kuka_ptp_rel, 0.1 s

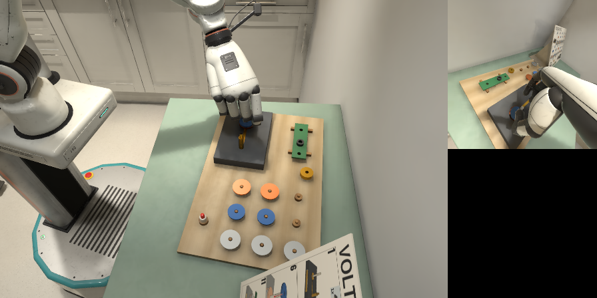R joints -24 19 104 -64 60 95, 665 133 92, 14 8 -99, 57 -82 1, 27, tips 23 32 155, 24 100 156, 9 62 105, -14 57 94, -30 56 84. Torso joints 501. Camera 829 -446 670, -25 59 -77, 94 33 -5

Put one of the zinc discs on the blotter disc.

PTP_REL {A1 1.80, A2 0.94, A3 -2.82, A4 0.23, A5 2.37, A6 -1.46}
GRIP(27.5)
